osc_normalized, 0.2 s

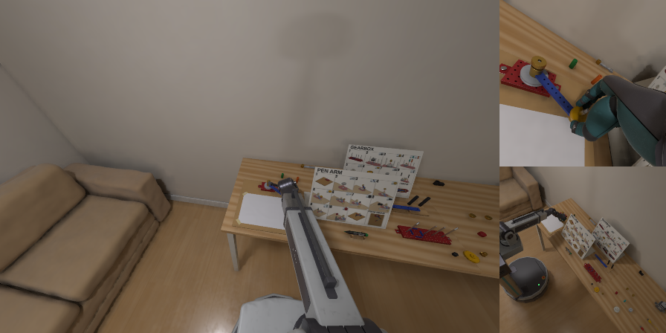R 695 72 59, 3 2 -100, 94 -35 2, 27, tips 15 22 123, 23 64 123, 7 65 123, -8 29 64, -17 31 57. Base. Camera 36 185 872, 72 11 -68, 16 -99 0

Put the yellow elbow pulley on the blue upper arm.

[0.003, -0.001, -0.033, 0.000, 0.000, 0.000, 0.75, 0.000, 0.000, 0.000, 0.000, 0.000, 0.000, 0.000, 0.000, 0.000, 0.000, 0.000, 0.000, 0.000, 0.000, 0.000, 0.000, 0.000, 0.000]
